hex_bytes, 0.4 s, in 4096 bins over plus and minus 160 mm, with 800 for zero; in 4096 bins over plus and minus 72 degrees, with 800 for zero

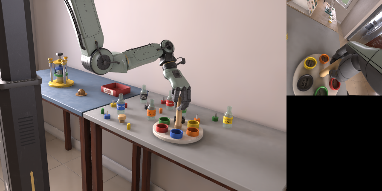R 176 429 1139, 0 100 0, 43 0 -90, 17, tips 18 38 148, 30 75 150, 8 74 148, -14 51 68. Base. Camera 561, 1 32 95, 100 -4 0

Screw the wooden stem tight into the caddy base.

7F97FF7EE8007F56BCD2F7D777B81B80B84680F7FF840816800800800800800800
